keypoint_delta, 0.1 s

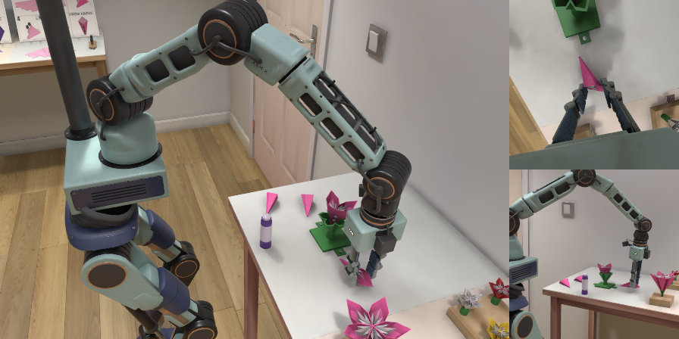R 240 673 593, 4 99 13, 95 -8 30, 34. Base. Camera 725, 1 57 82, 100 -1 0

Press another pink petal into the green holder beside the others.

R500497501504499501496500499
